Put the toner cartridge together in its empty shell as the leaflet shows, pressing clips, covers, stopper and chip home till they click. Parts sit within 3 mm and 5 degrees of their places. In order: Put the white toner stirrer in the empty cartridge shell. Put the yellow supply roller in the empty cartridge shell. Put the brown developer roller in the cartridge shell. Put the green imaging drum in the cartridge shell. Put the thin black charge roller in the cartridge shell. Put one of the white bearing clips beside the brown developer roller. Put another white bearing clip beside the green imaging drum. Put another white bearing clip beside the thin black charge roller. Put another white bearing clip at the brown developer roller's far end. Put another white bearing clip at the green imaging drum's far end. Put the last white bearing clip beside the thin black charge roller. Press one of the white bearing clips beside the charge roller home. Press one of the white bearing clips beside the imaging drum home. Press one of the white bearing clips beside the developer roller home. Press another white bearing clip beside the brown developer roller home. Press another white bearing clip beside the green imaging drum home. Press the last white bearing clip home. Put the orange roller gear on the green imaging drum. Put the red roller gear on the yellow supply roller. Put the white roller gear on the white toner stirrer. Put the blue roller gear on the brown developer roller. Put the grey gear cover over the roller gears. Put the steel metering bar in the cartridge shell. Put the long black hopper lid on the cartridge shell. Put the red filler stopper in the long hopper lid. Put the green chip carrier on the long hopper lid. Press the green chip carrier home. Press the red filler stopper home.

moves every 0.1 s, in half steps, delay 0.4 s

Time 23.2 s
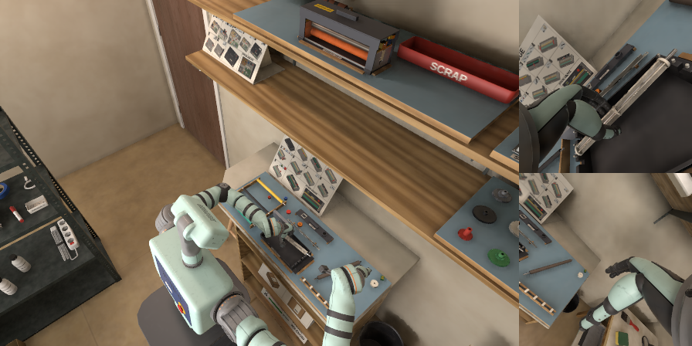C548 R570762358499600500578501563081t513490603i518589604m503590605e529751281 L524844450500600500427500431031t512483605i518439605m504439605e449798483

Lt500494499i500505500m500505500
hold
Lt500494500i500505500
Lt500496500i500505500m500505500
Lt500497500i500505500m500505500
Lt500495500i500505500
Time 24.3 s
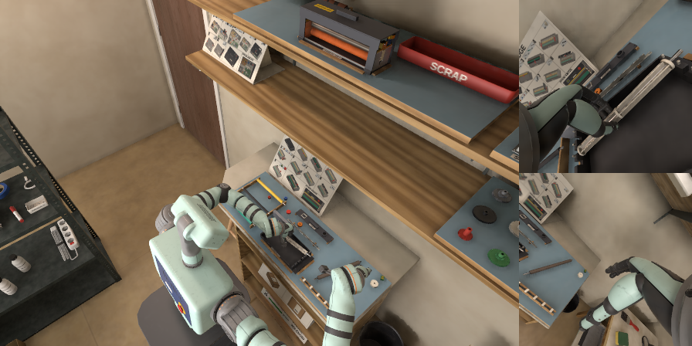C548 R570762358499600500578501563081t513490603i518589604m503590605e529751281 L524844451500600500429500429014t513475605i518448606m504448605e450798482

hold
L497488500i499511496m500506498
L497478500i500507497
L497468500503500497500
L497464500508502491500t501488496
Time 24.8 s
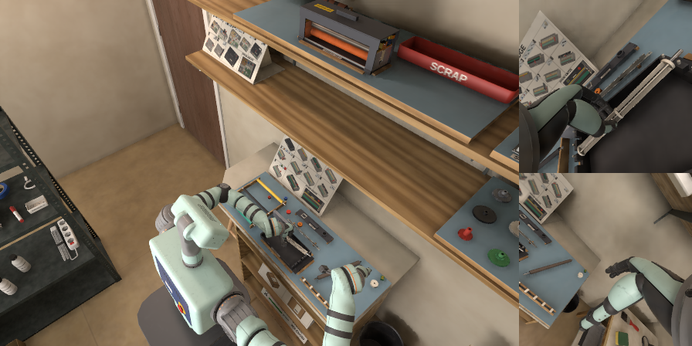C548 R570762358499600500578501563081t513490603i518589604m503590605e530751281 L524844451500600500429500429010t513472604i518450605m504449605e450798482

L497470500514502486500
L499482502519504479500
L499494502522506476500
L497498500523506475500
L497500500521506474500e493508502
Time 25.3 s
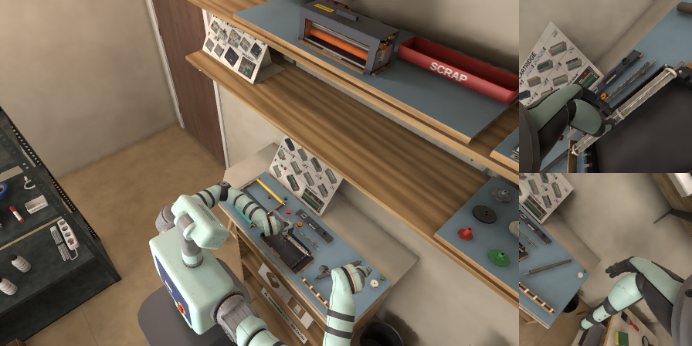C548 R570762358499600500578501563081t513490603i518589604m503590605e529751281 L525838451505600504429506430007t513470603i517452604m504450605e450796483

L499500502521506474500
L499502502522506476500m500506497
L497506500519506479500
L497508500515504484500
L497510500509502489500
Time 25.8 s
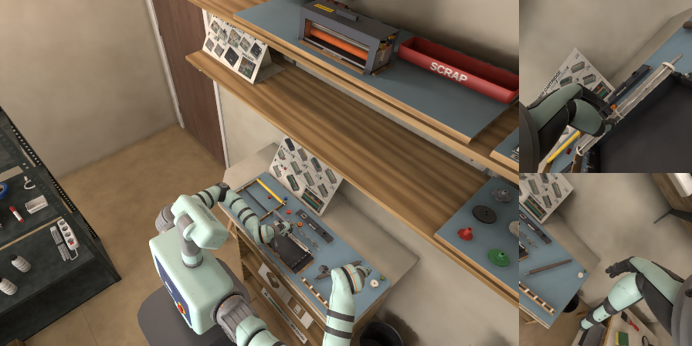C548 R570762358499600500578501563081t513490603i518589604m503590605e529751281 L526837452528593523430536438007t513470603i517452604m504450605e448798484

L497508500505502494500
L497504500
hold
hold
hold
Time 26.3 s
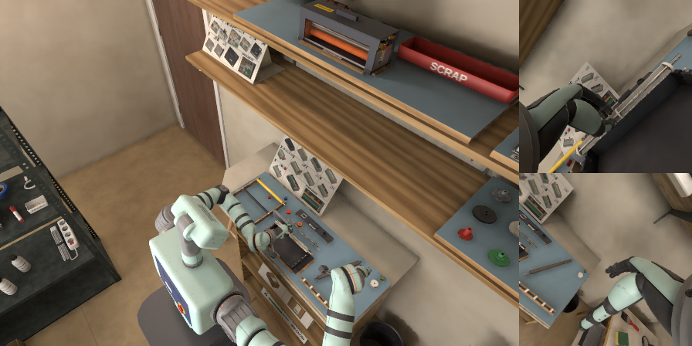C548 R570762358499600500578501563081t513490603i518589604m503590605e530751281 L526839452542584534435554447007t513470603i517452604m504450605e446802483

hold
L494502501498502499500
L493510499
L493516499498502499500e500498500
L496516499
L497516500
L497514500
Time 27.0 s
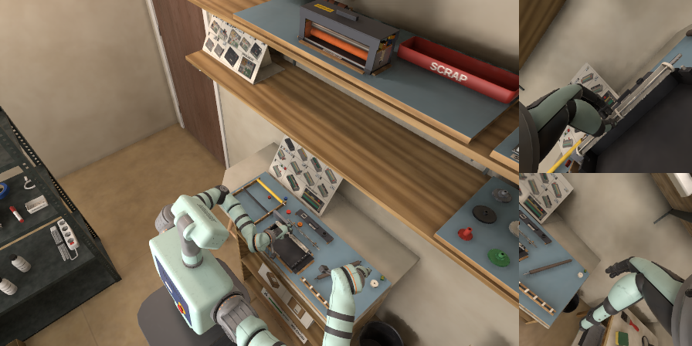C548 R570762358499600500578501563081t513490603i518589604m503590605e530751281 L526840452543584534435555448007t513470603i517452604m504450605e446802483

L497506500
Lt499488496i500507498m500507497
hold
hold
hold
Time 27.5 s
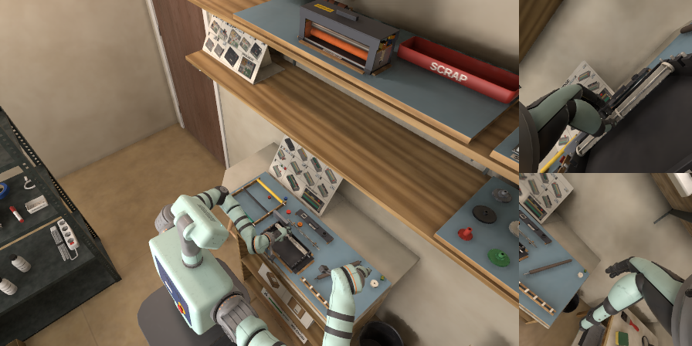C548 R570762358499600500578501563081t513490603i518589604m503590605e529751281 L526845452544584533435555448007t513470603i517452604m504450605e446803483

Lt500494498i500504499m500504498
L497498500t500500499i500500499m501500500
Lt500501500i500499500m500499500
Lt500502500i500498500m500498500
Lt500502500i500498500m500497500
Lt500503500i500497500m500496500
Lt500508500i500492500m500494500
Lt500508501
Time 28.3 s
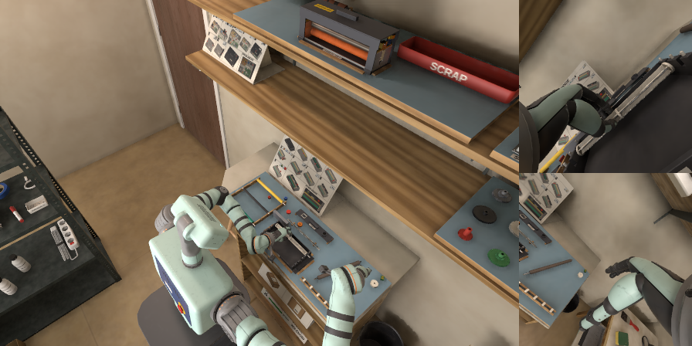C548 R570762358499600500578501563081t513490603i518589604m503590605e529751281 L525845452544584533435555448009t513471603i518451605m504450605e446803483

Lt500505501m500496500
L497494500t500503501i500497501
L494484498
L490472497
L488460506499500502500e493482515
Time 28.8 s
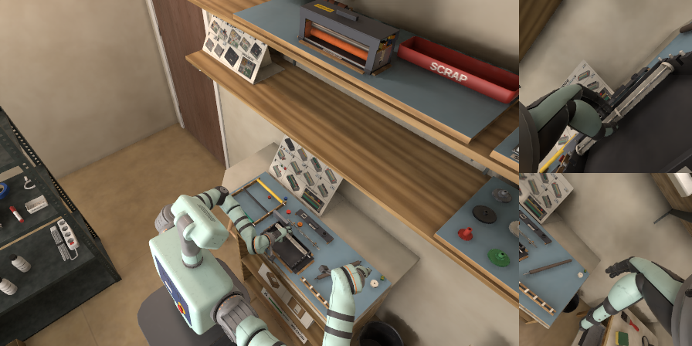C548 R570762358499600500578501563081t513490603i518589604m503590605e529751281 L526845452544584533434555448022t513478604i518444605m504443605e446803483

L486454524496500505500e489466527
L480464556491500511500e470448543
L476478584489498514500e453436552
L475486598487498516500e444430550
L474494600486500517500e439436543
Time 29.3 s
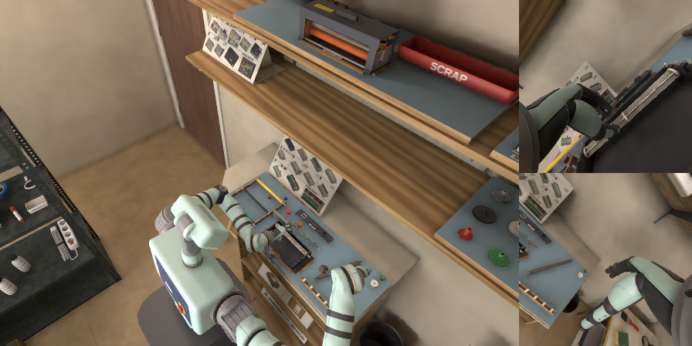C548 R570762358499600500578501563081t513490603i518589604m503590605e529751281 L524840452543584532434554448027t513481604i518441606m504441605e445801484

L474496600486500517500e441440535
L475494598486500517500
L475494598486500517500
L474494600488500518500
L474496600488500518500
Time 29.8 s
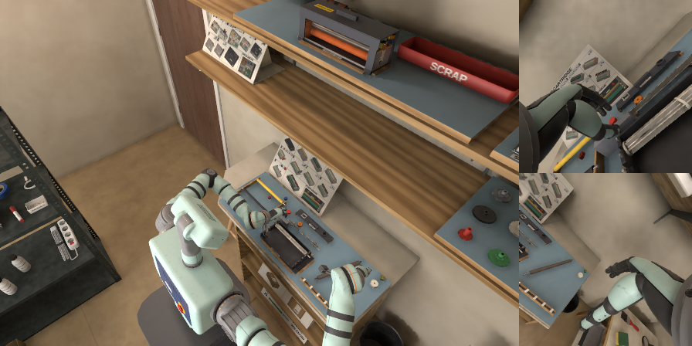C548 R570762358499600500578501563081t513490603i518589604m503590605e530751281 L518836474532592523428539443027t513481604i518441606m504441605e432785497

L475496598486498517500e478462505
L477500592487498516500e487468503
L478502588487500516500
L480510576490500512500
L483518563492500509500
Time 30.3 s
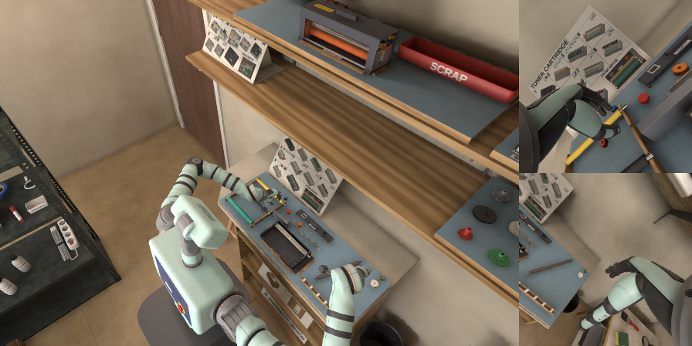C548 R570762358499600500578501563081t513490603i518589604m503590605e530751281 L511835500515598512423519439027t513481604i518441606m504441605e418773502

L489522540497500507500
L493520518499500504500
L495510503
hold
L498498499
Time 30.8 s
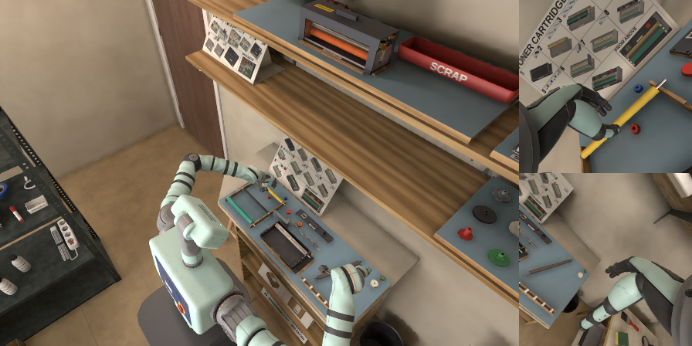C548 R570762358499600500578501563081t513490603i518589604m503590605e530751281 L506838522503600501422503437027t513481604i518441606m504441605e417768502

hold
hold
hold
hold
hold
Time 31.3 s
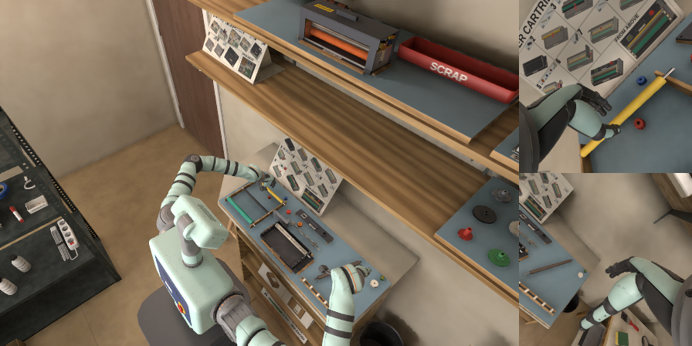C548 R570762358499600500578501563081t513490603i518589604m503590605e530751281 L505842525501600500422501437027t513481604i518441606m504441605e418770502

L500496497
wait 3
L498508499
L498520499499500502500
L500524500
L500520500500498500500
L498512499
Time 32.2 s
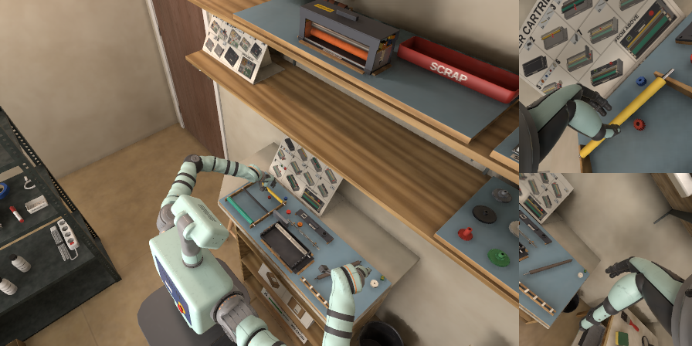C548 R570762358499600500578501563081t513490603i518589604m503590605e530751281 L505842525501600500422501437027t513481604i518441606m504441605e418770502

hold
hold
hold
Lt500494500i500507500m500504501
hold
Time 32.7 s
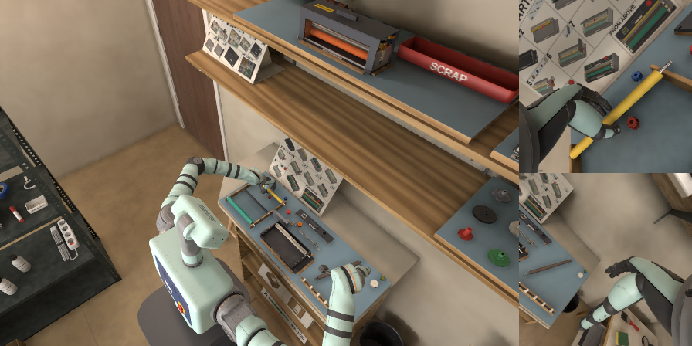C548 R570762358499600500578501563081t513490603i518589604m503590605e530751281 L506847525500600500423500437027t513481604i518441606m504441605e420773502

Lt500494500i500507499m500504500
Lt500495500i500507500m500506500
Lt500496500i500506500m500506500
Lt500498500i499500500m500505500
Li499504498m500501499
Lt501492497i499508497m500502498
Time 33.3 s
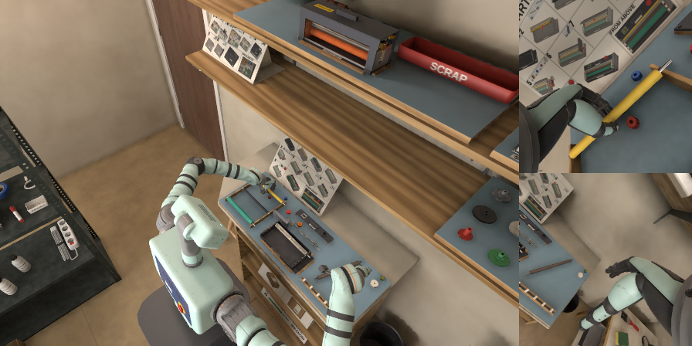C548 R570762358499600500578501563081t513490603i518589604m503590605e530751281 L506847525500600500423500437017t513476605i518447606m504445606e420773502

Lt501486495i500512496m500504497
Lt502483494i499513496m500506498
L497488497
L498474499
L500460487501500498500i500513495
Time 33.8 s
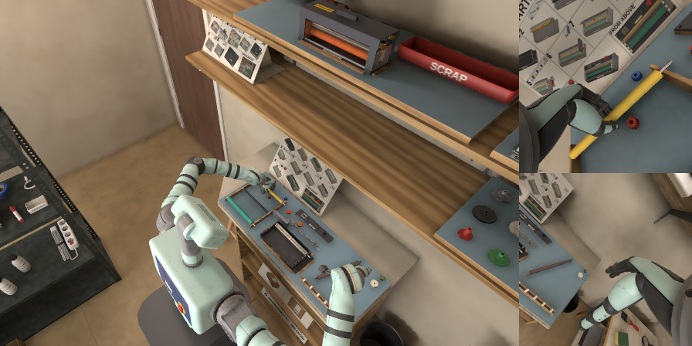C548 R570762358499600500578501563081t513490603i518589604m503590605e530751281 L506847525500600500423500437012t513474605i517449606m504449605e420773502

L504448467504500495500t501484495
L510452444509500489500
L515466417513500484500
L518482401514500483500e513508497
L520492398514500483500
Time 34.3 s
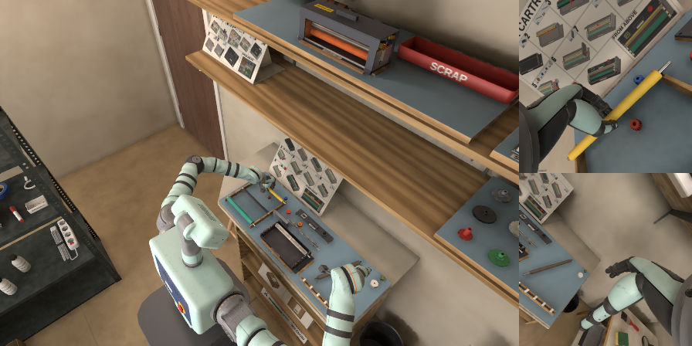C548 R570762358499600500578501563081t513490603i518589604m503590605e530752281 L506843524501600500423500437010t513473604i517450606m503450605e418771502

L520498398514502483500
L519500397515500481500
L520498398514500480500
L520498398514500480500e555548480
L519500397515500481500e561552472
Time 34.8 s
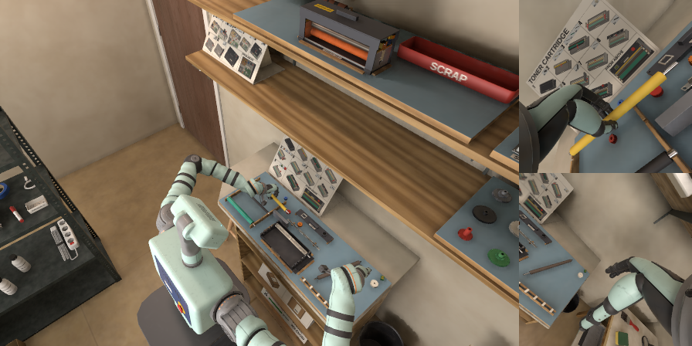C548 R570762358499600500578501563081t513490603i518589604m503590605e529751281 L511835502514598512424518438010t512473604i518451606m503449605e419771502

L519500397515500481500e563562463
L518500399514500483500t503483494i499511496e562566455
L518502404514500483500e557568448
L516506413514500483500e550566445
L512510422511500486500e541558443
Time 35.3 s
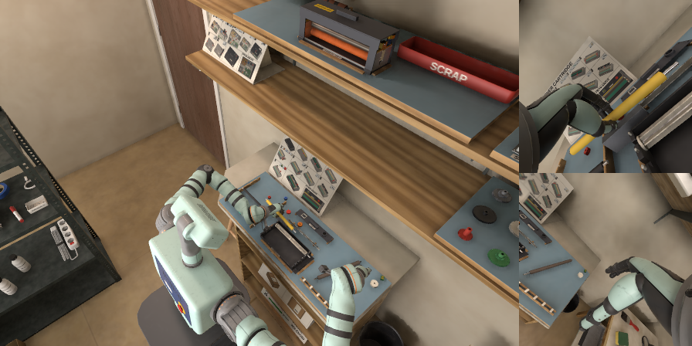C548 R570762358499600500578501563081t513490603i518589604m503590605e529751281 L517835474531592525429540442010t512473605i518451606m503449605e432784497

L508514442509502489500e529544454
L505518465506502492500e517526470
L500516484
L498504496
hold
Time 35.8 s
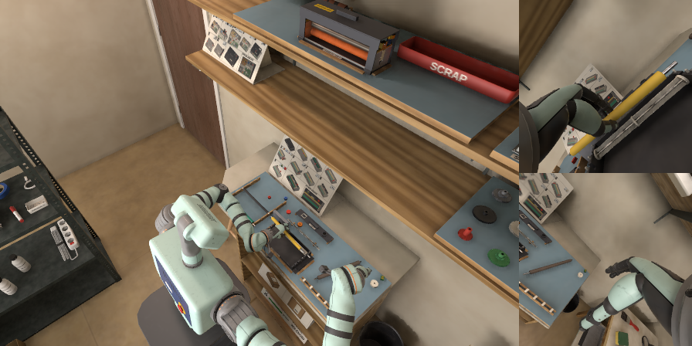C548 R570762358499600500578501563081t513490603i518589604m503590605e529751281 L523837450544582536436557448010t512473604i519451606m503449605e446802483

hold
hold
hold
hold
hold
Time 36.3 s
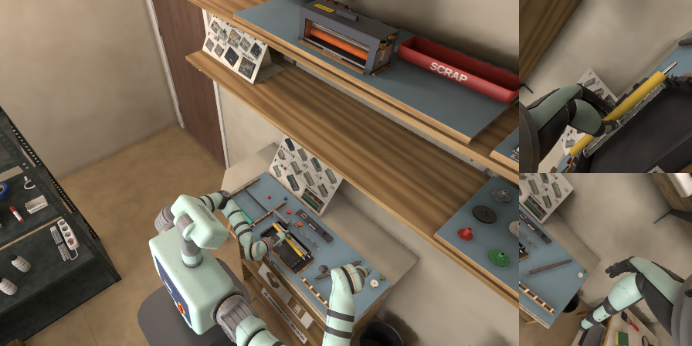C548 R570762358499600500578501563081t513490603i518589604m503590605e529751281 L524840445547580537438560450010t512473604i519451606m503449605e448806478

L496498502
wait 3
L499498502498494499500
L499502502497490497500
L497508500497492497500
L497510500500494497500
L499512502
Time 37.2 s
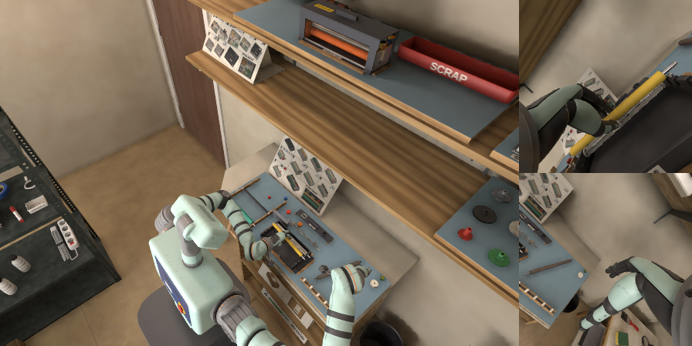C548 R570762358499600500578501563081t513490603i518589604m503590605e529751281 L524840445547580538438560450010t512473604i519451606m503449605e448806479

L497516500
L497516500
L497514500
hold
hold
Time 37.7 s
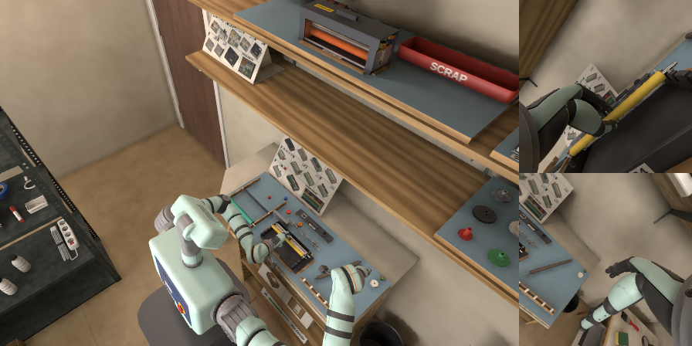C548 R570762358499600500578501563081t513490603i518589604m503590605e529751281 L524844445546579539442561445010t512473604i519451606m503449605e448810476

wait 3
L496498499t502491498i499506498m500503499
Lt500499500i500501500m500501500e506494502
L495500496t500501500i500499500m500499500
Lt500502500i500499500m500498500
L496500499497500500500t500503499i500499499m500498499
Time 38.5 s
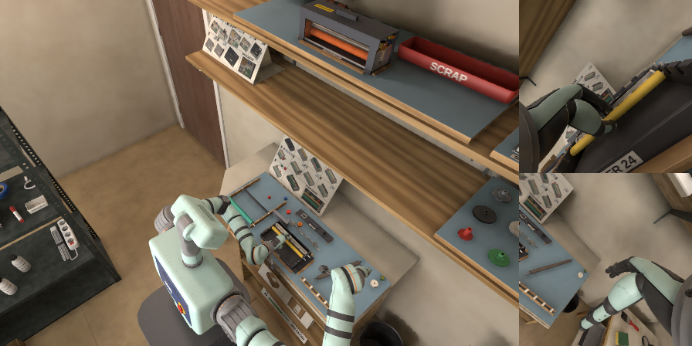C548 R570762358499600500578501563081t513490603i518589604m503590605e529751281 L524846445546579539442561445010t512473604i519451606m503449605e447811475

L496498499t500503500i500498499m500498499
L497498500500500500500t500503500i500495499m500497499
Li499495499m500497499
L497496500
Li499497500m500499500
